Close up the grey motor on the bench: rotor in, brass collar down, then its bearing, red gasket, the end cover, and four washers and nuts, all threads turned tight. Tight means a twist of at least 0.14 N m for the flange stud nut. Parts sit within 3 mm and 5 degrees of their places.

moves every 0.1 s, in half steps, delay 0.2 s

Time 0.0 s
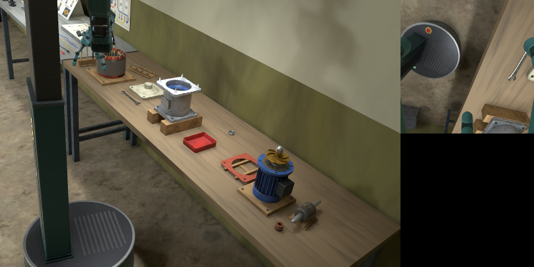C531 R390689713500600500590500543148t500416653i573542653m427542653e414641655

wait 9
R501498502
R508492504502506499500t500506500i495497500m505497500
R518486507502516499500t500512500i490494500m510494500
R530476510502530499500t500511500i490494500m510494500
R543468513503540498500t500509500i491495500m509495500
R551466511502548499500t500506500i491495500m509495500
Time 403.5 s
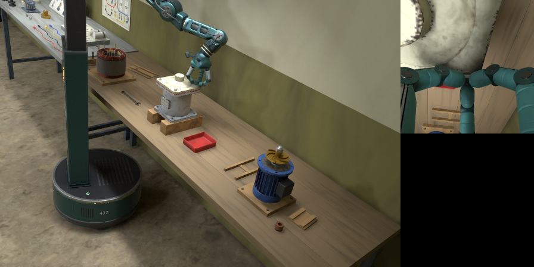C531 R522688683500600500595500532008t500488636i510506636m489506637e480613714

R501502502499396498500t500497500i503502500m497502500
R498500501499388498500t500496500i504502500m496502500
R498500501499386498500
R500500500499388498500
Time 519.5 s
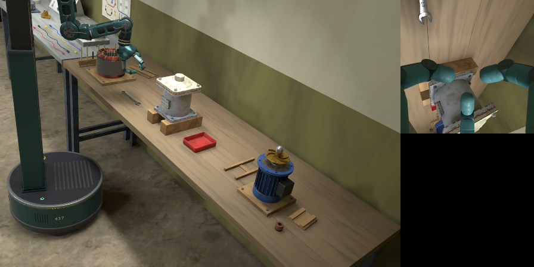C531 R446699730558581507579442520035t500474637i522513636m478513637e363654723

R436542532523546523500
R430540531521546527500
R425538530518544529500
R419536529517544532500
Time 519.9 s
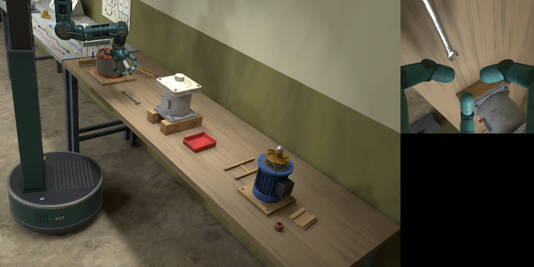C531 R432709737546589503587455480035t500474637i522513636m478513637e356654722

R414532529514542535500
R410528527509540538500
R409522520505536536500
R414516513503532533500
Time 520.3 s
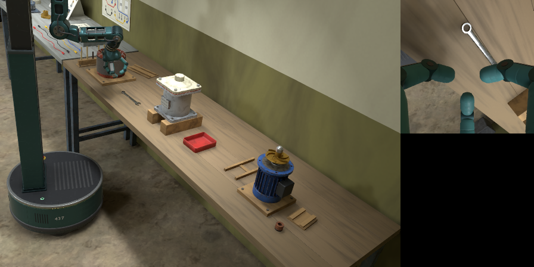C531 R413716743524597501583480448035t500474637i522513636m478513637e350654721

R436510509502524526500
R459506506501514517500
R481502502499506508500
R494500499500502503500
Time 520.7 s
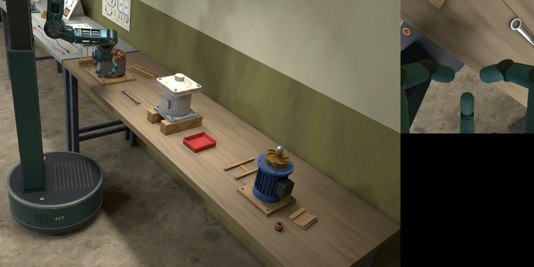C531 R397720746502600500572499431035t500474637i522513636m478513637e345653720

hold
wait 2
B500500499
B500500493
B500500481
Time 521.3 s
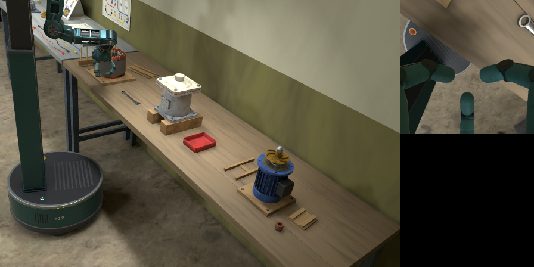C531 R395720746500600500571500430035t500474637i522513636m478513637e344653719

B500500467
R502500499 B500500454
B500500444
B500500435
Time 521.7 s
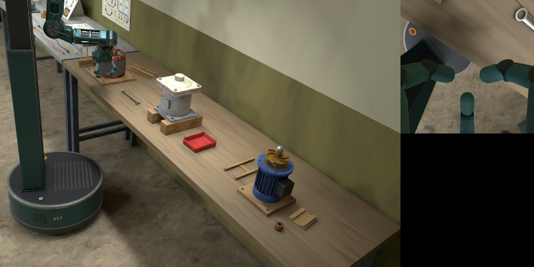C531 R397720743500600500568500426035t500474637i522513636m478513637e344653719

B500500429
B500500426
B500500425
B500500427
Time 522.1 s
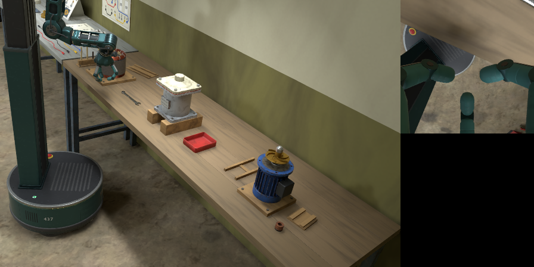C531 R401720731500600500553500415035t500474637i522513636m478513637e345653718

B500500431
B500500438
B500500447
B500500458
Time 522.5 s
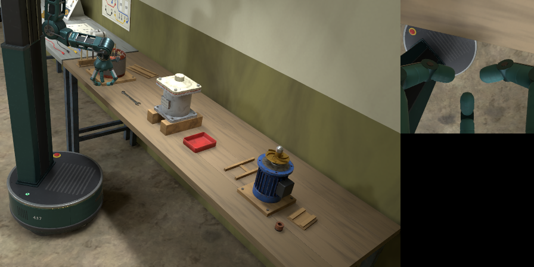C531 R403720717500600500533500405035t500474637i522513636m478513637e345653716

B500500471
B500500485
B504500496
B515500499
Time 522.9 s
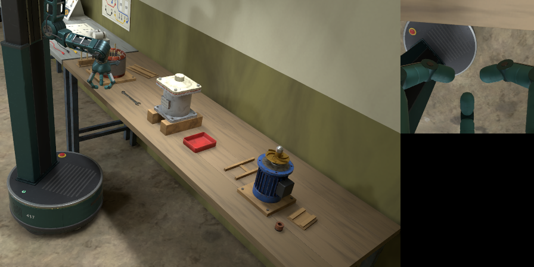C531 R402720708500600500520500402035t500474637i522513636m478513637e345653715

B530500498
B544500496
B552500495
R509504498 B555500494
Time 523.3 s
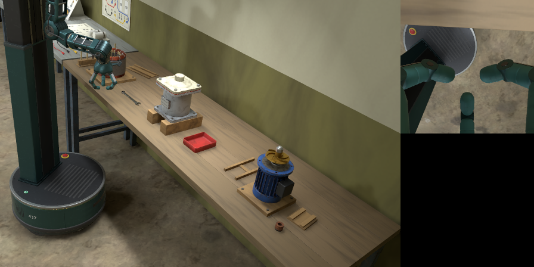C531 R405719707500600500519500402035t500474637i522513636m478513637e351653713

B553500493
B544500494
B531500496
B515500498
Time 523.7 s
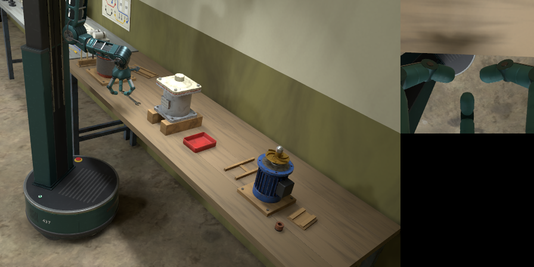C531 R428720699499600500517500402035t500474637i522513636m478513637e373653707

B503500503
B499500511
B499500522
B500500533
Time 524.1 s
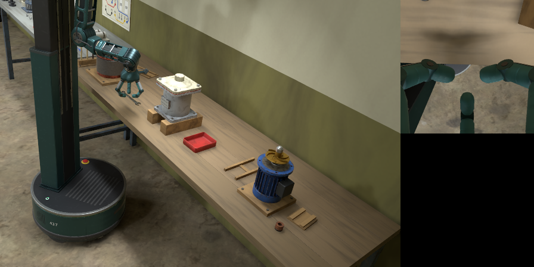C531 R439720696499600500517500401035t500474637i522513636m478513637e381653704

B500500542
B500500550
R501500502 B500500557
B500500564
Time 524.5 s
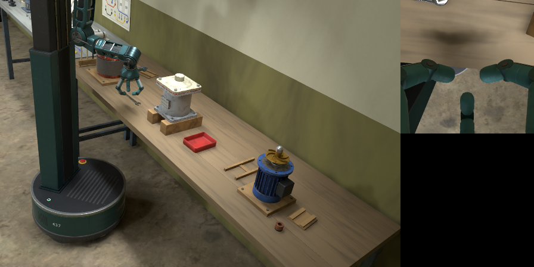C531 R438720701500600500524500403035t500474637i522513636m478513637e381653705

B500500569
B500500574
B500500578
B500500580
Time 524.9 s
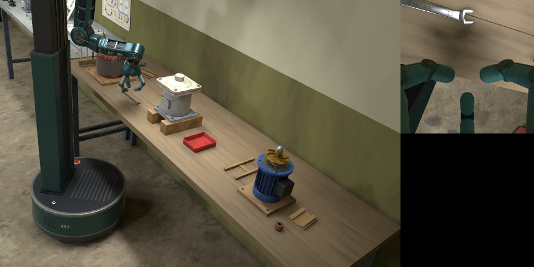C531 R438720714500600500543500410035t500474637i522513636m478513637e381653706

B500500580
B500500580
B500500579
B500500577
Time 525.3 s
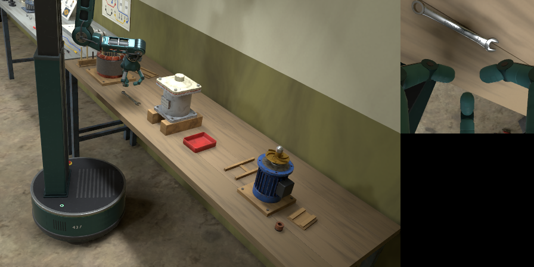C531 R434720729500600500563500422035t500474637i522513636m478513637e381653708

B500500572
B500500566
B500500559
B500500552
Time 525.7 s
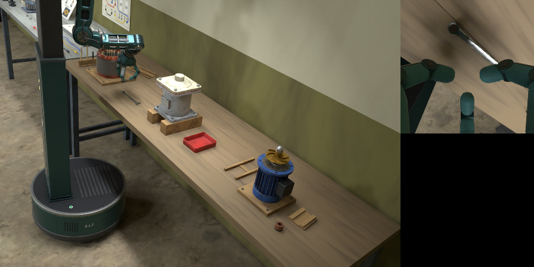C531 R427720743500600500579500439035t500474637i522513636m478513637e380653710

B500500543
B500500535
B500500525
R502500499 B500500515
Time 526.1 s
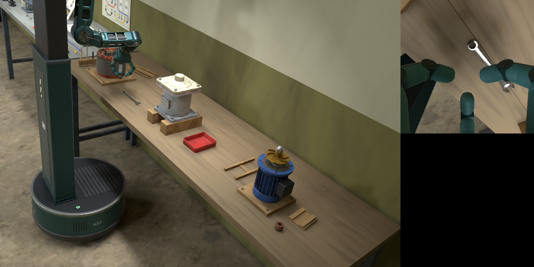C531 R420720751500600500588500453035t500474637i522513636m478513637e379653711

hold
hold
R502500499 B500500500
R511502494
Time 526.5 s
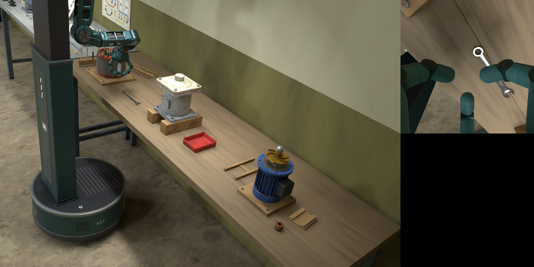C531 R418720753500600500590500457035t500474637i522513636m478513637e379653711

R523508487499498498500
R542522475499494498500
R556536462499492498500
R556548452500492500500
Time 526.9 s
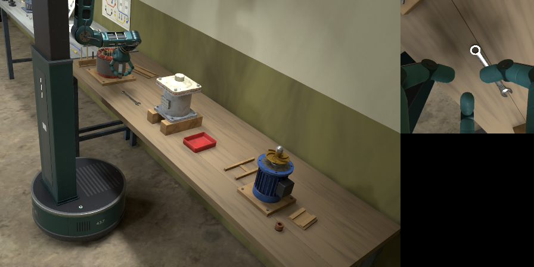C531 R420721752500600500591500458035t500474637i522513636m478513637e380653712

R546550452500494500500
R528540464500494500500
R513528477
R505514491
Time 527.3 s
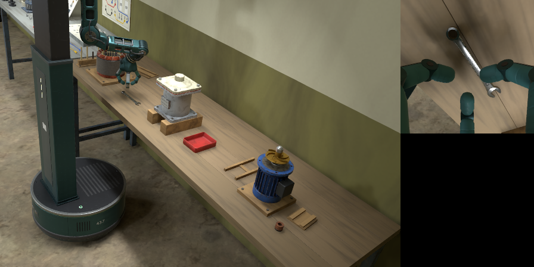C531 R432730743500600500593500463035t500474637i522513636m478513637e387654717

hold
hold
hold
hold
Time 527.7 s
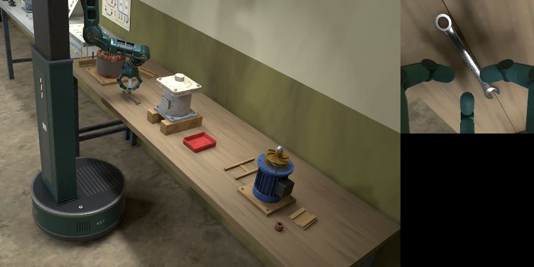C531 R434734740500600500593500464035t500474637i522513636m478513637e390654718

R500514500500500503500
R500528500496500505500
R501544502495500506500
R500552503495498506500
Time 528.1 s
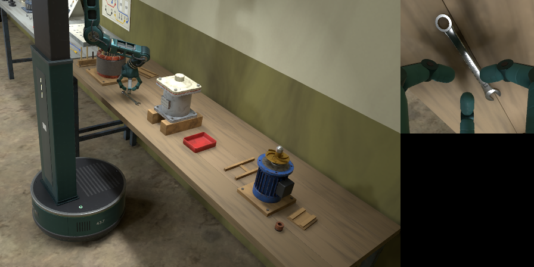C531 R433736740499600499593501464035t500474637i522513636m478513637e390654718

R501544502
R500526500
R499512498
Ri500500501
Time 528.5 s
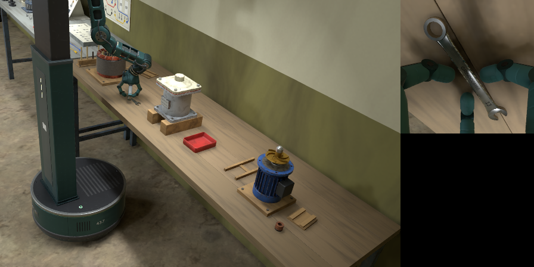C531 R433746740495600496594503465035t500474637i522513636m478513637e398654720

hold
hold
Rt500505500i497498502m504497500
Ri497498501
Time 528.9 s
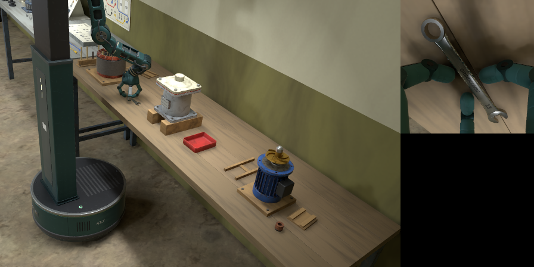C531 R434746740496600497594503465034t500474637i522513635m478513637e399654720

Rt500505500i497498501m504497500
Rt500504500i497498501m504497500
Ri497498501m504497500
Rt500503500i497498501m504498500
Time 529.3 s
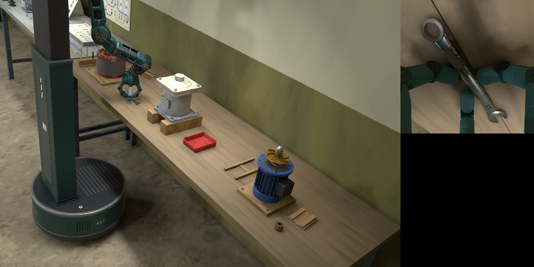C531 R434746740496600497594503465025t500480637i519511635m482510636e399654720

Rt500503500i497498501m504498500
Rt500504500i501501501m504498500
Rt500504500m504497500
Rt500504500m505497500
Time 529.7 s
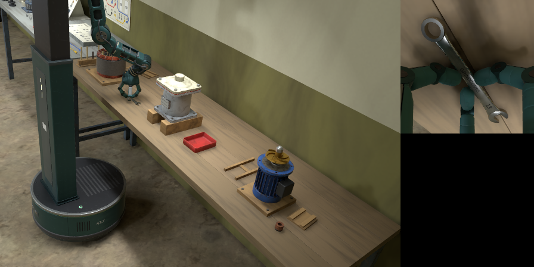C531 R434746740496600497594503465018t500483636i516509635m486508637e399654720

Rt500504500
Rt500504500m505497500
Rt500504500m505497500
Rt500505500i501500501
